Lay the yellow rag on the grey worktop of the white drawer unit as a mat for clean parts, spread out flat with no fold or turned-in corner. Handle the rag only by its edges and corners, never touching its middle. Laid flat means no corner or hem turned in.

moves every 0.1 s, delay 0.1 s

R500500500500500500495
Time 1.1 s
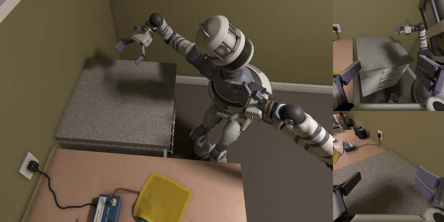C554 R453682464438544435426495568120e508709538 L555665384421532552547477585120e652683331

R496492502498500496500
R491479504496499489490
R488466509492497484500
R488456516486495482485
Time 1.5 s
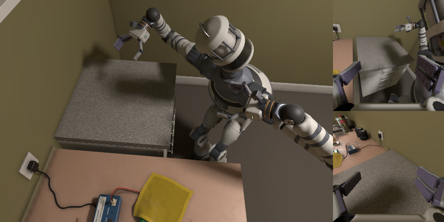C554 R450677465444548433426506567119e504706538 L555665384421532552547477585120e652683331

R490455523481494482500
R492459526477493484495
R492466523476492488500
R492473517477492492495
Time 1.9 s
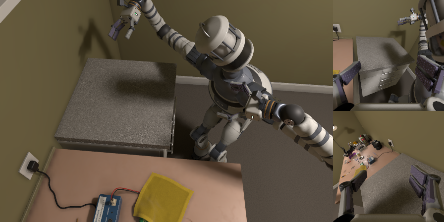C554 R446659474463538415426543551100e497696534 L555665384421532552547477585120e652683331

R493480511480492495500
R494485507482493496500
R495488505484493497495e494508494
R496489503486493498500e485513486
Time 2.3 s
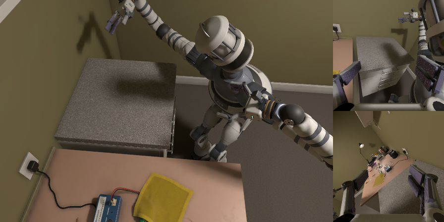C554 R443651479477515404425560528091e497696534 L555665384421532552547477585120e652683331

R496489501487493499500e483512484
R496488500486492499495e483512482
R494489499484491498500e480512479
R494487498482489498500e479513475
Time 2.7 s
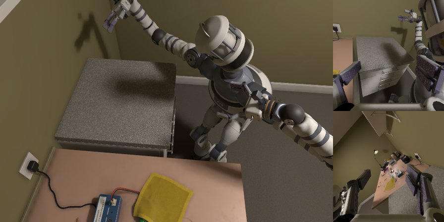C554 R442646479488496401425566506084e490701528 L555665384421532552547477585120e652683331

R494485497480487498495e477512470
R493484495477485497500e475512464
R492485494475483497495e473512454
R491486492475482497500e473509444
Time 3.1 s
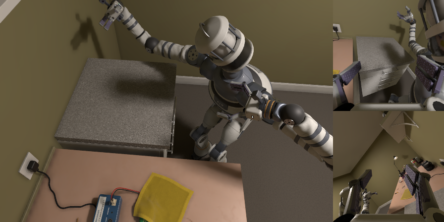C554 R439640478508466406430565470076e481705516 L555665384421532552547477585120e652683331

R491488490475481497495e475505439
R491490489475481497500e481501438
R491492489475481496495e487499440
R491494489475481496500e492495441
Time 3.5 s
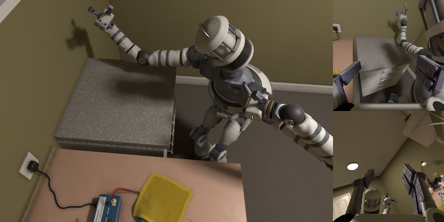C554 R435635474529435430447550432066e471707491 L555664384421532552547477585120e652683331

R490498488475480495495e496493442
R490500487475480495500e501492446
R490502486476481495496e504494454
R490503487476481494500
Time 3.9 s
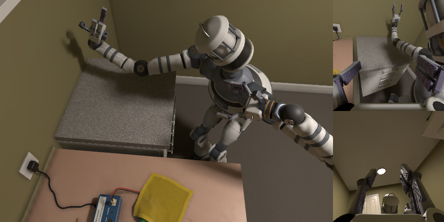C554 R431634468538413468474523406055e469705467 L555665384421532552547477585120e652683331

R490505487475481494495
R491507487475482494500
R491509487475483494495
R492510487474483493500
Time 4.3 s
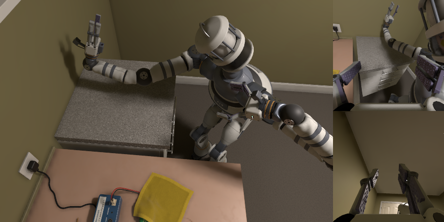C554 R427637463533406511501488401046e473703450 L555665384421532552547477585120e652683331

R492511486474484492495
R492514485474484492500
R493516484474484492500
R494518482474485490500e525480466
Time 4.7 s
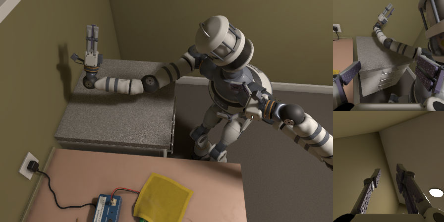C554 R424642457515416552520451415038e481699435 L555665384421532552547477585120e652683331

R495520479474485489500e528475467 L498502497500499499491
R496522477475485489500e528472472 L494506492500498496500
R497520480480488491500e522474481 L493508490501498494500
R499510489489494495500e511478492
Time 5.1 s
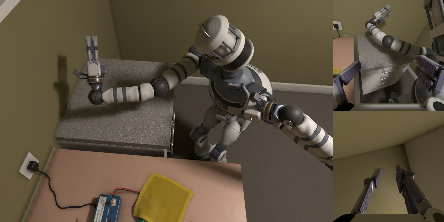C554 R422651448489440579525422443038e492689421 L553666382422535551545475586118e651683331

Re502481501
Re498482505 L500500501
Re496485506
R500500501e497486506
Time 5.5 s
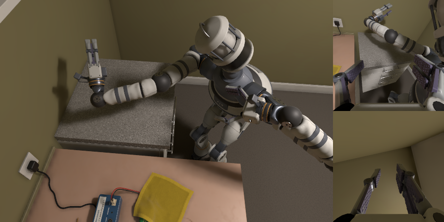C554 R422653446485445582525418449038e494681420 L553667381422536551544473586111e650683330

Re496485507
Re494486508
R500500500e495487509 L499499499499500500491e501498501
R500509492493496496500e504487501 L495506492500498496500e495500497
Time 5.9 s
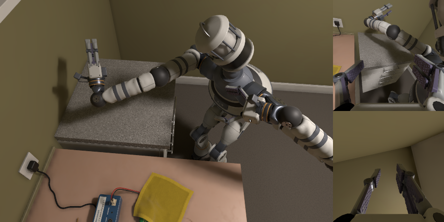C554 R422652446485445582525418449038e493675423 L553667381422536551544474586111e651682330

R501519480484490490500e515485492 L489513484501496491482e490498493
R504523471478487487500 L486518479501494489500
R506527468477487485500 L486520477500493489482
R509528467477487484500 L486520478500493488500
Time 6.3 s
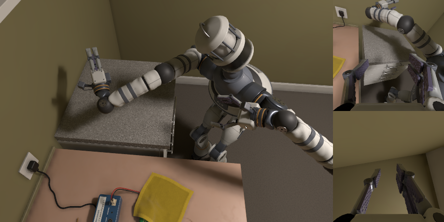C554 R423660437466468589518405473038e498668421 L548673374424545547535468588090e647681328

R513528464477487484500e519475500 L486521477500492488491
R517527461477486483500e514472505 L487522477499492489500
R520526459477486483500e513473509 L487522478499491490491
R523526458478486482500e509476510 L487523477499491490500
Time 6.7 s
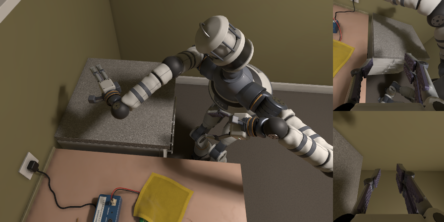C554 R429672421445508583495400506038e506658420 L542682364428558539520463591071e642680326

R525524458480486483500e505479512 L487523477499491490491
R528523456481485483500e503482512 L487524477499490490500
R529521456482485484500e501486511 L487523477499490490491
R530520456483486485500e500490509 L487523477499490491500
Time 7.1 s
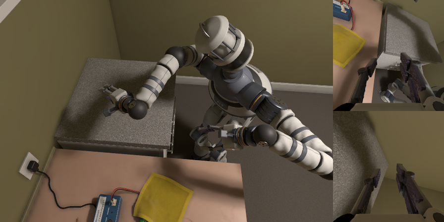C554 R441682402435543563467410529038e510649424 L537692355433568530503462592053e637679324

R529521457484486485500e497494507 L488523478498490491491
R530522457485487486500e494499505 L489523478497489491500
R530523457485487487500e493502503 L489523478498489491500
R529525457486487488500e491505501 L489524478498490491500
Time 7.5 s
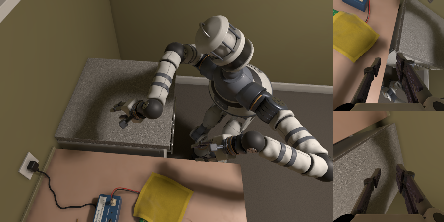C554 R454691384437568538444426538038e509647427 L532701346439577519484465592038e631678322

R529527458487488488500e491508498 L489524477498490491500
R528528459487489488500 L489522478497489492500
R527529459487490488500 L490523479497489492500
R527531460487490488500 L491523479497490492500
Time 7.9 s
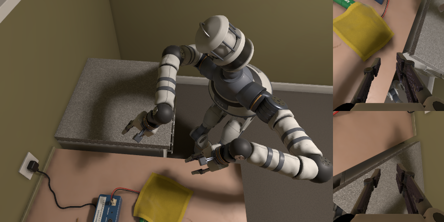C554 R467702366445583513426445538038e507649426 L528711336447585509467470589038e624677321

R527533461487490488500 L491523478497490492500
R527535462487491487500 L490523478496489493500e479503498
R527535463487492487500 L490523478495489493500
R525535465487492488500 L491522480496489494500
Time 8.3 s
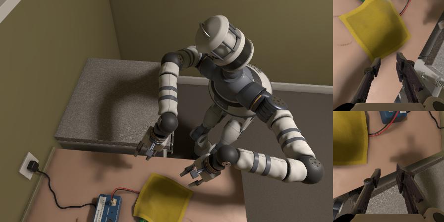C554 R480715349461591491413466535038e506655422 L524721327457590498451478584038e616677320

R522533469488493489500 L493520482496490494500
R518529476490495490500 L494516485496492495500
R513522483492496492500 L496512488496495497500
R507513491 L498506494498497499500
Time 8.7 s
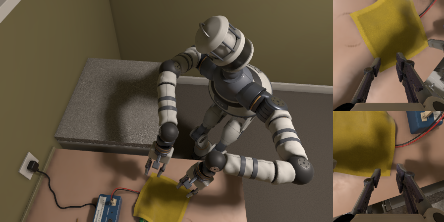C554 R489728337476594474406485531038e504663419 L521729320466593489439487578038e608677320

R501506497498499498500 L499502498
hold
hold
hold
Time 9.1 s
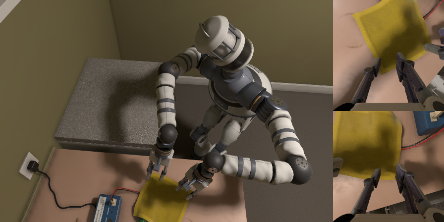C554 R490730336480593471405489529038e503665419 L520730319466593487438488577038e607677320

hold
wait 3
R500503500 L500502500
R501509499 L501509499
R502514498 L501515498
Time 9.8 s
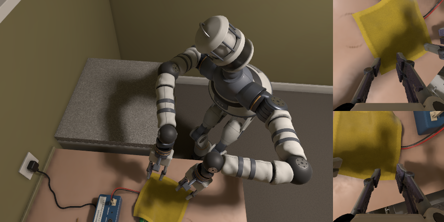C554 R490731336480593471405489530038e503665419 L520731319466593487438488577038e607677320

R502516497500500501500 L501516498
R501514498 L501513498
R501509499 L501509499
R501505499 L500505500
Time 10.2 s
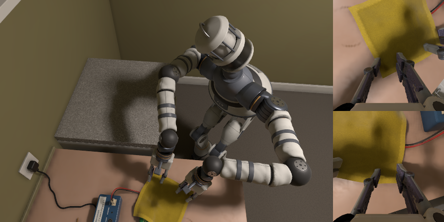C554 R491737335479593471405488530038e503668418 L521737318466593487438488577038e607679319

R500503500 L500504500
R500503500 L500504500
R500504500 L501504500
R500504500 L501504500
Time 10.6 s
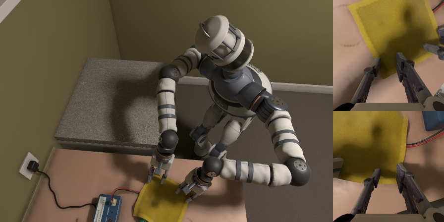C554 R491738335479593471405488530038e503668417 L521738318466593487438488577038e607680319

hold
hold
R500504500
R500504500500501500490 L500504500500500499490
R500504500500501500490 L500504500500500499490
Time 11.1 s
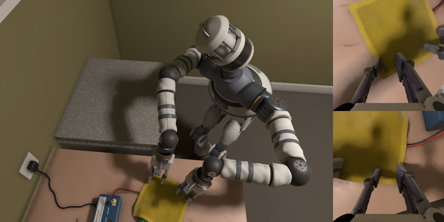C554 R491738335479593470405488530038e503668417 L521738318466593487438488578038e608680319

R500504500501501501490 L500504500501501500490
R501504499501502502500 L499504500502502501500
R501504499501502503490 L499504500503502501500
R502504498501502503490 L498504501503502502490
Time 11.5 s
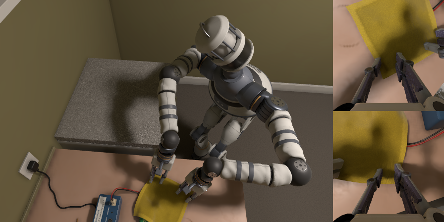C554 R492738335477593471406487532028e504668417 L521738318465593488439487578029e608680319

R503504497502503504490 L498503500504503503490
R504504497502504505490 L498504500505504503490
R503503497502503506490 L497503500504503503491
R503503498502502505491 L497503501503503503500
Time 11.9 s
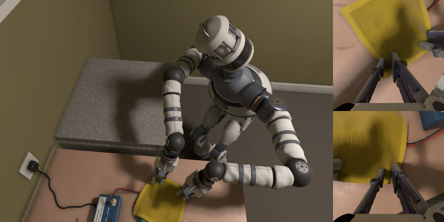C554 R493738334470592474409481535018e508668415 L520738319461592495443480580013e609681319

R503504498501502503491 L498503500502502502495
R503504498500502501491 L497503501501502500495
R502503498 L497504501
R503504497 L497504501
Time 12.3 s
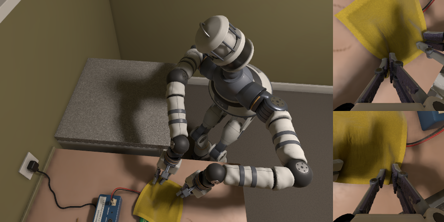C554 R494738333466591476410477538018e511669413 L518738319459591498446477581003e610682319

L498503501
R502504499500500500495 L498504501500500500490
R502504499500500499495
hold
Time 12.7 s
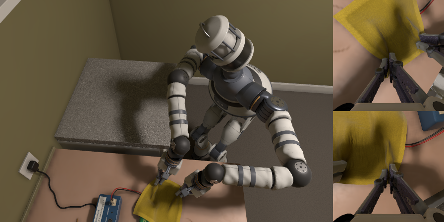C554 R495738333466591476411476538004e512669412 L518738320459591498446477581003e609682319

hold
hold
R501504499500500500490
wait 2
R499493499498500497500 L498493500498500500500
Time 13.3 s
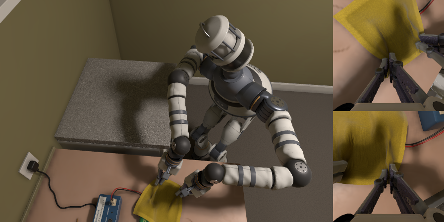C554 R495738333466591476411476538004e513669412 L518738320459591498446477581003e609682319

R498481499495499495500 L497480500496499499500
R495465499492498494500 L495464500494498499500
R494453500490497492500 L495453500492497498500
R492447501490496491500 L495448500492497498500e488475507
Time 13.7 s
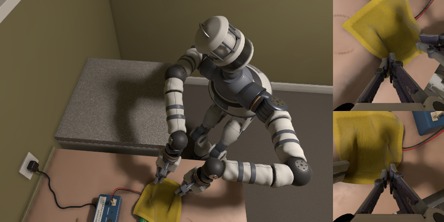C554 R494731332471591470409483538004e509664416 L517730320459591493445481581003e608678320

R490447502490496492500 L493448503492497498500e485474509
R487448505491497494500 L490449507494497499500e482473511
R484450510493498497500 L486449513497496500500e481473513
R480455517495499501500 L482454519500496502500e478479513
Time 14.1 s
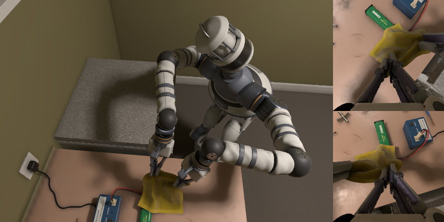C554 R490708333482588456406499535003e501654426 L514708321462591482441491580003e602667323

R477458521497500504500 L479458524503496503500
R474461526498500506500e489486527 L476462530505496504500
R472467529499500507500e483494528 L473467533505496504500
R467476533500501508500e478499531 L470476537506496505500
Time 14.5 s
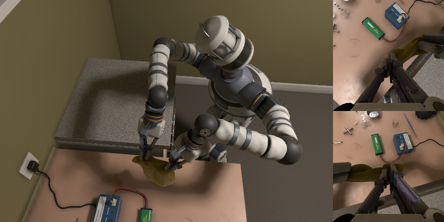C554 R481690342479584451406496534003e497647437 L505690331460590483437486576003e592658330

R464486536500501508500e476503533 L467485539507496505500
R463497537500501508500e478504537 L466495541507497505500
R463505538500501507500e478508537 L465504541506497504500
R465507537500501507500e479511536 L467507540506497505500
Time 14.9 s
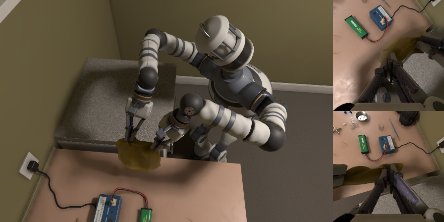C554 R466683356469581450407486535003e487647452 L492682347456589489434476571003e579653338

R467509534500501506500e484511533 L469509537506497504500
R474508526501500505500e490508525 L476508529504497504500
R482505518501500504500 L483505519503498503500
R492501509 L492502509
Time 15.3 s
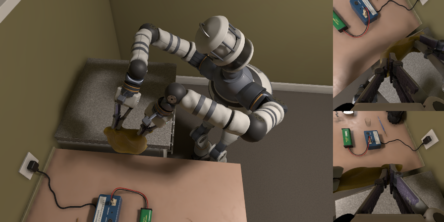C554 R452686370462577449409478535003e480652466 L479686362452587493432468566003e568654346

hold
L500501500
hold
hold
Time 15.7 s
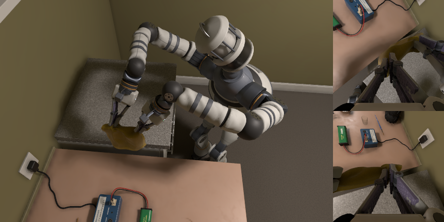C554 R450686373460577449409477535003e479652468 L477686365451587494432466565003e567654347

R499500500
hold
hold
hold
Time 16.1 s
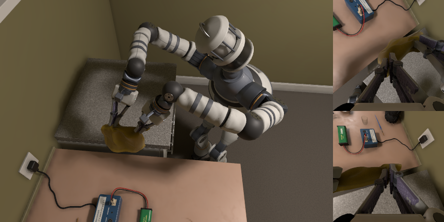C554 R450686373460577450409477535003e479652468 L477686365451587494432466565003e567654347

hold
hold
hold
hold
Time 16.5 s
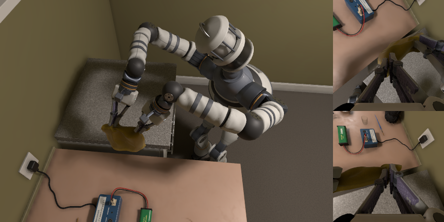C554 R450686373460577450409477535003e479652468 L477686365451587494432466565003e567654347

hold
hold
hold
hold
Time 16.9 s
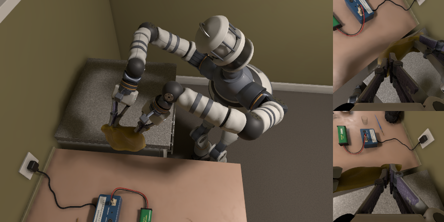C554 R450686373460577450409477535003e479652468 L477686365451587494432466565003e567654347

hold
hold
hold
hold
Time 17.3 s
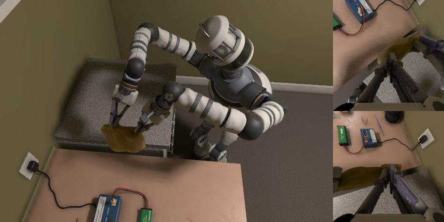C554 R450686373460577450409477535003e479652468 L477686365451587494432466565003e567654347

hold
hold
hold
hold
